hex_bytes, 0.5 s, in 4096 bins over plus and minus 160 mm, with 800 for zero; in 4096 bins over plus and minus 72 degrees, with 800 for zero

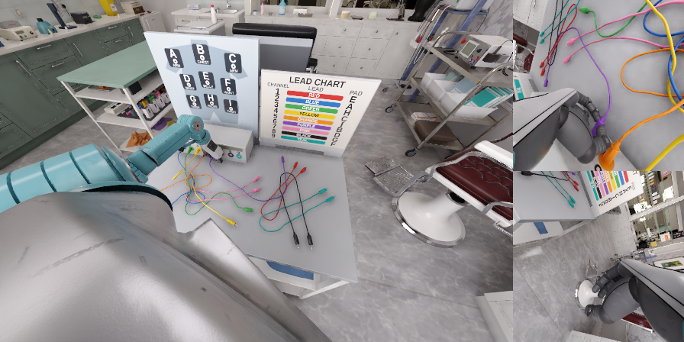R 504 423 -34, 42 91 -6, 14 0 99, 24, tips 15 27 124, 21 66 125, 4 66 125. L -205 572 564, -30 85 44, -87 -43 23, 1, tips 19 -35 106, 21 -57 107, 7 -45 63. Base. Head 43 50. Camera 601, 0 76 64, 100 0 0

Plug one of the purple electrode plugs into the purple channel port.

800800800800800800BFE8008008008008008008008008007AE82D7FD8177DF827FF980C7DF7DE8108247E1800800800800800800800800
